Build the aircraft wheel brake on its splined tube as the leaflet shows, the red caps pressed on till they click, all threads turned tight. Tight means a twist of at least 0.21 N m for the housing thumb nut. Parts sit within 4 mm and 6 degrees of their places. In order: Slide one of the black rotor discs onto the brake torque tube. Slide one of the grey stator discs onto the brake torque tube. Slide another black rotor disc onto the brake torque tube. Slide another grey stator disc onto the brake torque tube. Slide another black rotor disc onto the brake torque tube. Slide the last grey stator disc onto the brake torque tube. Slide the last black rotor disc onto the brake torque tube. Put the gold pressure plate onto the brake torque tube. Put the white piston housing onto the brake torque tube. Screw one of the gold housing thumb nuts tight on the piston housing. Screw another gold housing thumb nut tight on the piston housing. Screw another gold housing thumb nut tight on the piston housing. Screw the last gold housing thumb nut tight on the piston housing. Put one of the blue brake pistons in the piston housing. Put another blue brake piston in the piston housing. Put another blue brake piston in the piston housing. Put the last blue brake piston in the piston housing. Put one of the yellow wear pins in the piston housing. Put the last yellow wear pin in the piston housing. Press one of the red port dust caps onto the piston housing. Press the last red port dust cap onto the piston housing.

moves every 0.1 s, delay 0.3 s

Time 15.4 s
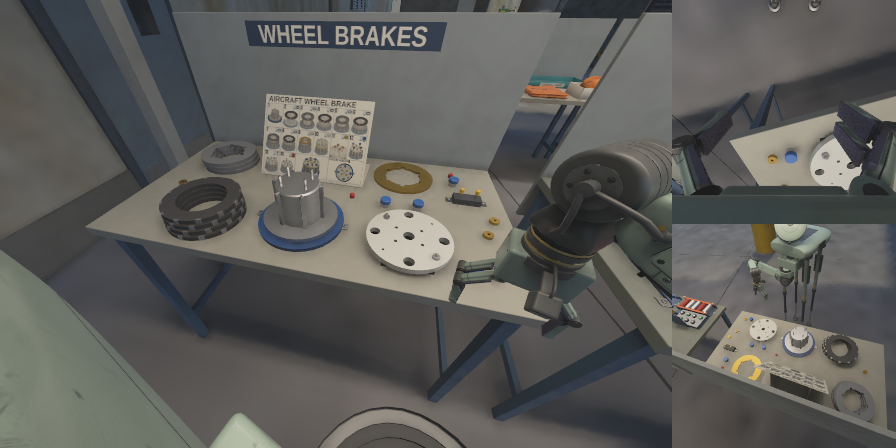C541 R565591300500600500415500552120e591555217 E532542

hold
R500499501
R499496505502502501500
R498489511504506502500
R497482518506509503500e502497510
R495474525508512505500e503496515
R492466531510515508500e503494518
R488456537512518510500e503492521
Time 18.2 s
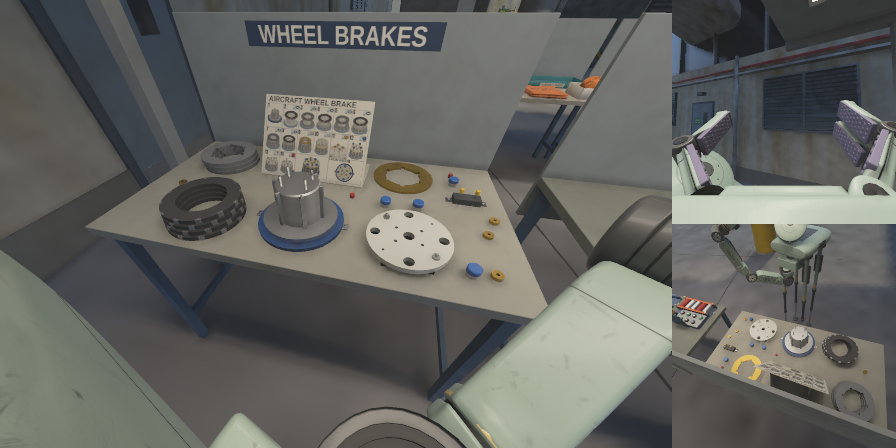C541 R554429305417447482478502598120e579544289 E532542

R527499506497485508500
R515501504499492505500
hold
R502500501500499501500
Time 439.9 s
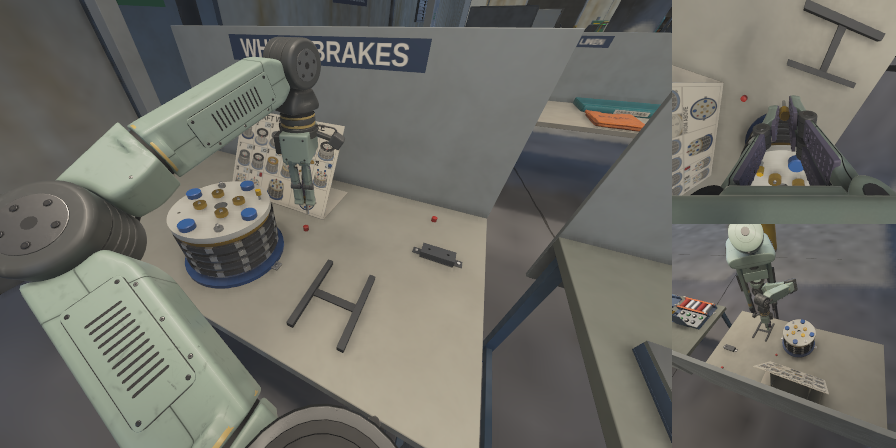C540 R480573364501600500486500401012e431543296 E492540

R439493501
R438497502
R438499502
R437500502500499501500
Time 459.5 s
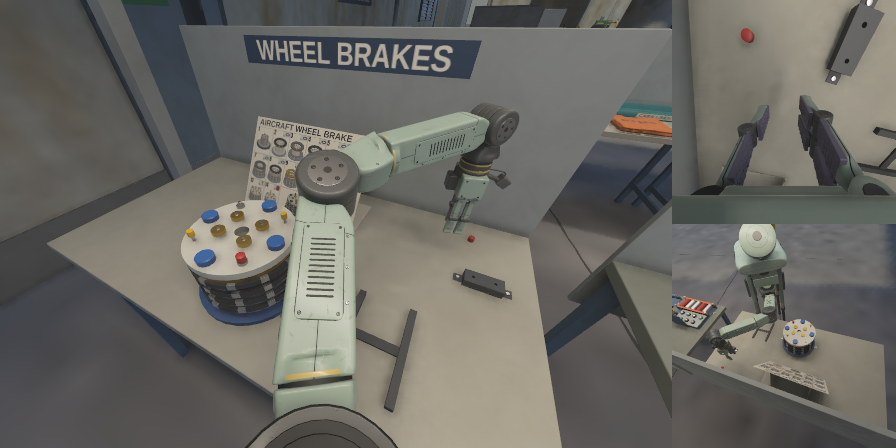C540 R579602373500600499481499402038e496551332 E492540

R530520513
R520515510
R509508506
hold
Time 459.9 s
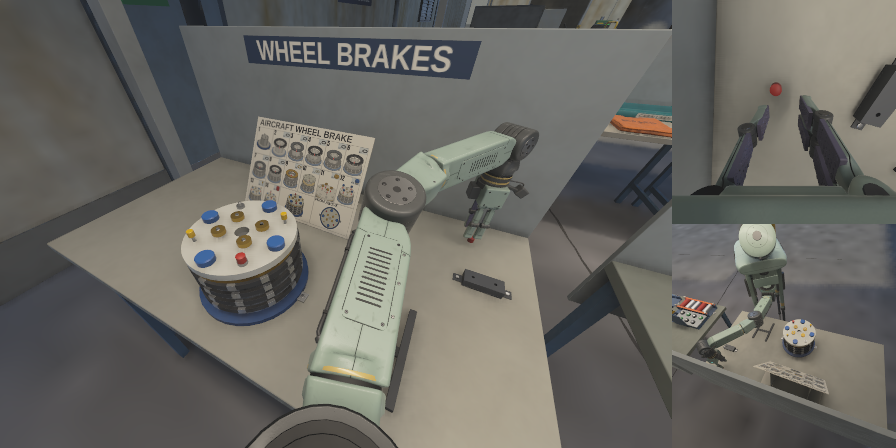C540 R598613381499600499482499402038e522559331 E492540

hold
hold
hold
hold
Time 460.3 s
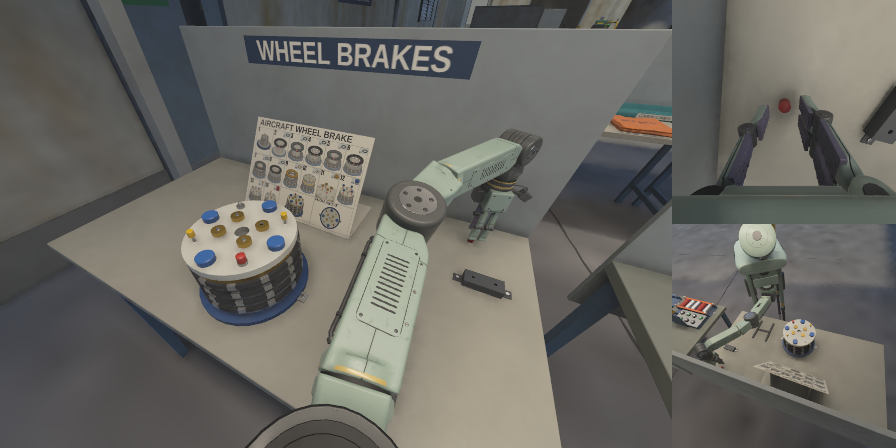C540 R602616382500600500482499402038e530562329 E492540

R500506501500500500490
R500513500
R499516499
R499513499
R500507500
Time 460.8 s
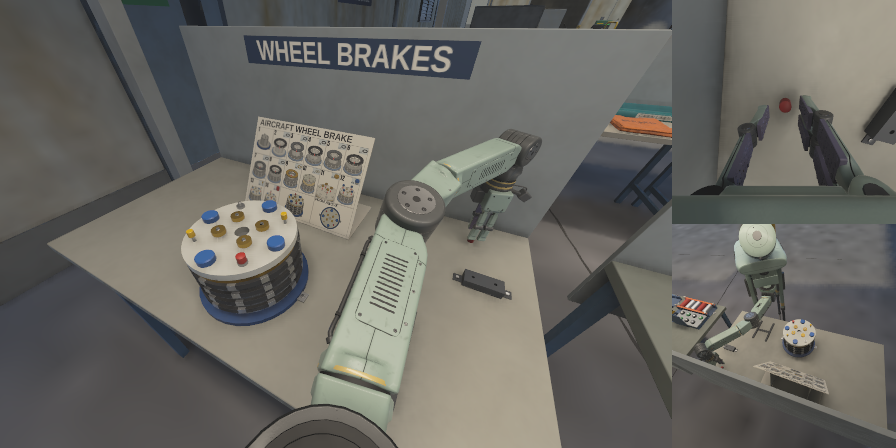C540 R602617383500600500482500402037e530563329 E492540

hold
R500500500
hold
hold
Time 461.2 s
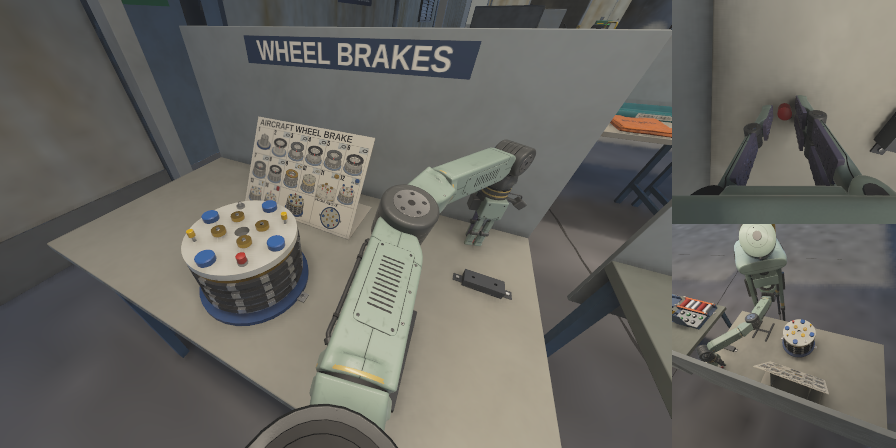C540 R602622382500600500482500402028e528565330 E492540

hold
R500500500500500500485
hold
hold
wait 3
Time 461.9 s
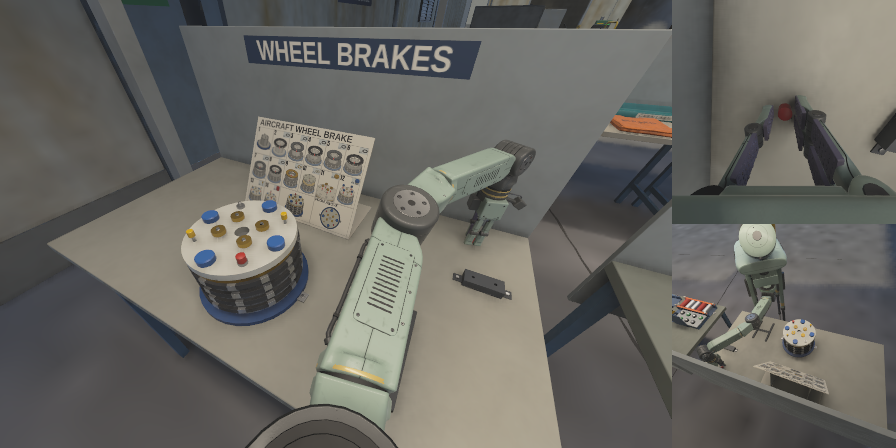C540 R602622382500600500482500402024e528565330 E492540

R500500500500500500496
R500499500
R500493500
R499484500
R491476499
R477470498500499500500
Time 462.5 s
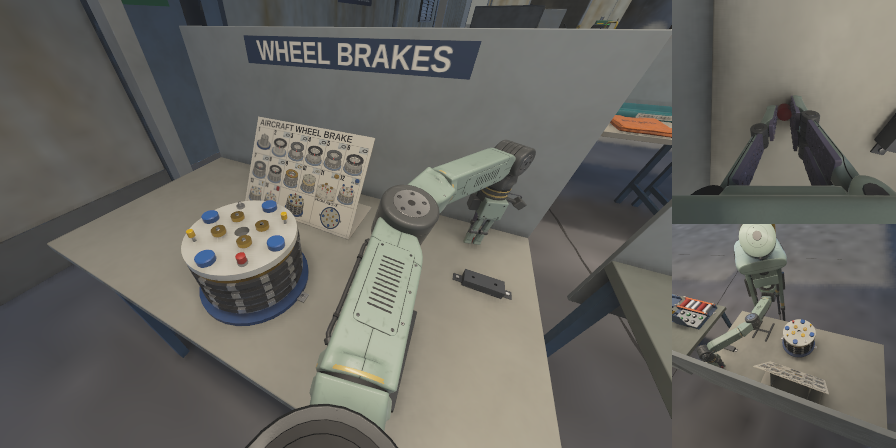C540 R602622382500600500482500402016e528565330 E492540

R461468498500497500500
R450471497499497500500
R443476496499497500500
R440481496499496500500
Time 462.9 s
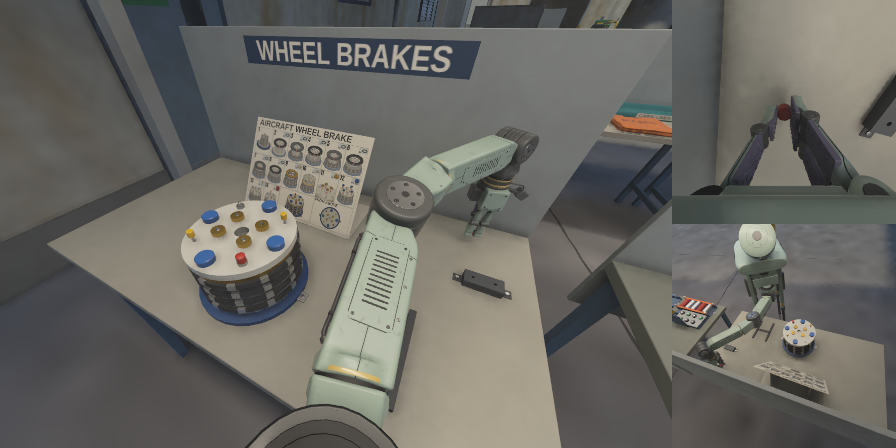C540 R597613382500600500483500402016e523560331 E492540

R440484496499495500500
R440485496499495501500
R441485495499496501500
R440485496499496500500
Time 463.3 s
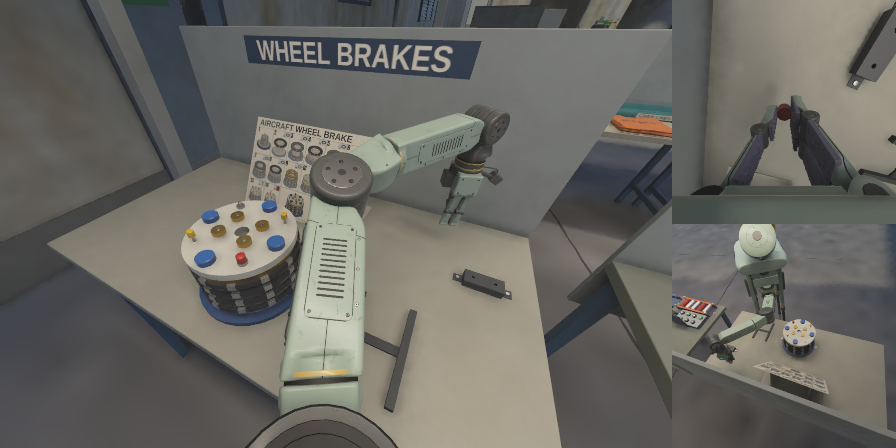C540 R574602380500600501488501401016e498551332 E492540

R439486496499496500500
R439486496499496500500
R439485496499496501500
R439484496499496501500
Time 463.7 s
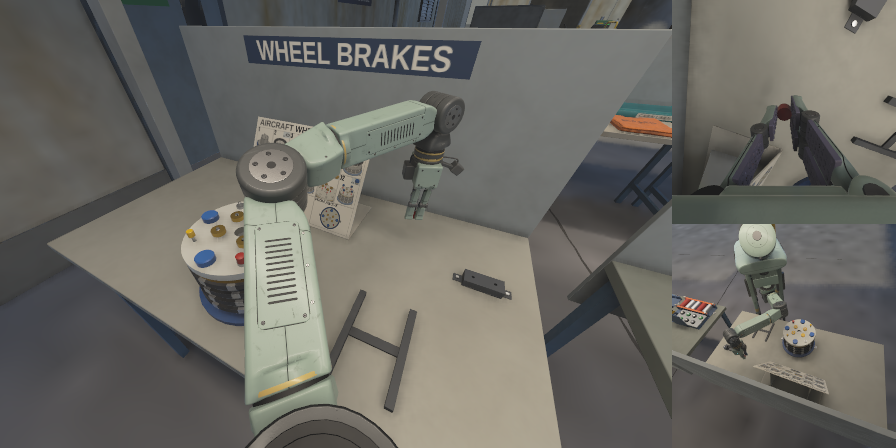C540 R548595379500600501494501400016e474546327 E492540

R440485495500496500500
R440486496500496500500
R441486496499496501500e471493473
R441485496499496501500
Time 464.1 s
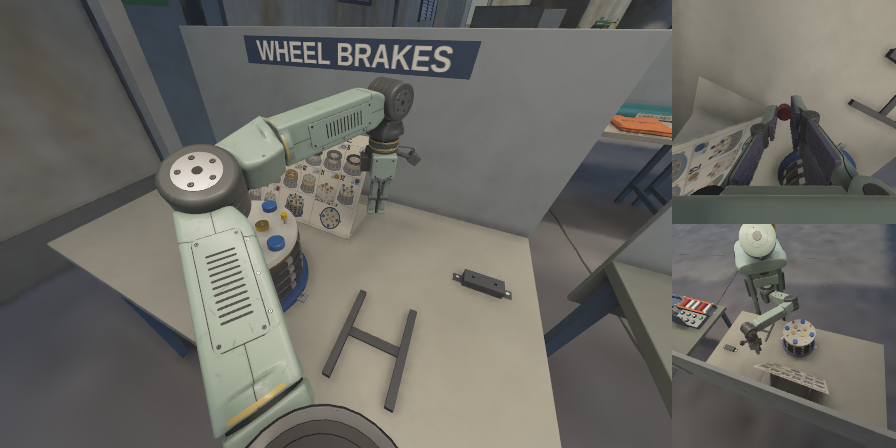C540 R522589377500600500500500400016e455543318 E492540

R440485496500496500500
R439486496500496500500
R440487496500496501500
R440488496499496501500
